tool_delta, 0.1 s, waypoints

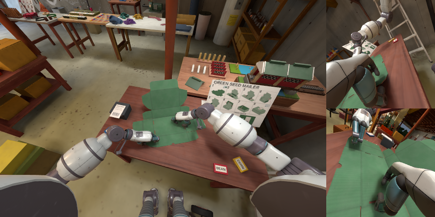R 127 742 392, -2 100 1, -92 -2 39, 15, tips 24 33 133, 25 84 135, 9 55 93. L -79 729 248, 30 95 5, -94 31 -15, 23, tips 24 -28 134, 25 -88 135, 9 -54 93. Base. Head 0 54. Camera 744, 0 81 59, 100 0 0

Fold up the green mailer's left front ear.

R502499515502500502510t499499501i497515508m500500500 L499471486473501500501t500501500i500499500m500500500 B500500500 E497501
